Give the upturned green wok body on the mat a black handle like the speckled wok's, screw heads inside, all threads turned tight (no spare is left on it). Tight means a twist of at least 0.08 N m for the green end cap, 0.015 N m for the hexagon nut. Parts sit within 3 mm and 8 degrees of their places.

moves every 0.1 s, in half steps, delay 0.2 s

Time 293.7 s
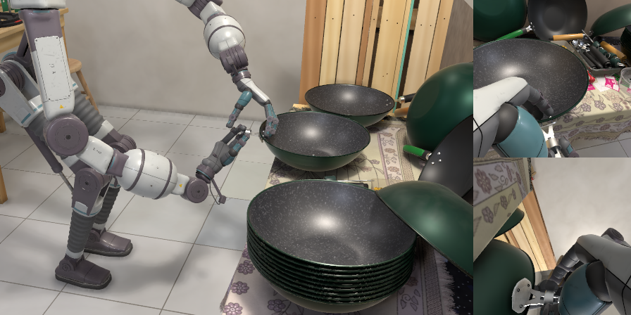C528 R511679633570428495501494600017t522536653i530576654m506571654e381655581 L515673634475581446403482518108t521508653i530382654m506376655e471598777

R501498504
hold
hold
R500500498
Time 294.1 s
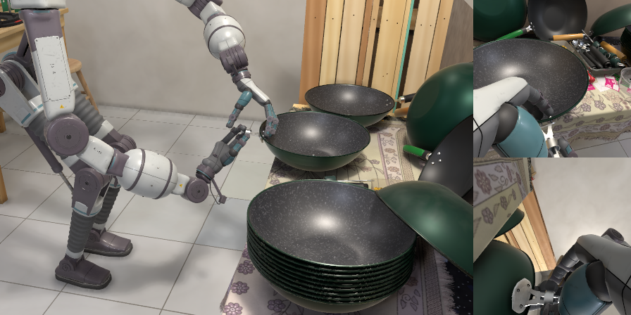C528 R511679634570428495501494600017t521536653i530576654m506571654e381655581 L515673634475581446403482518108t521508653i530382654m506376655e471598777

hold
R502498498
hold
hold
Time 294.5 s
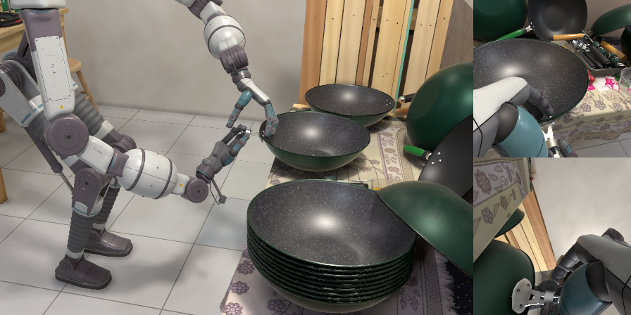C528 R511679634570428495501494600018t521536653i530576654m506571654e381655581 L515673634475581446403482518108t521508653i530382654m506376655e471598777

hold
hold
R502500498 Li499500501
hold
hold
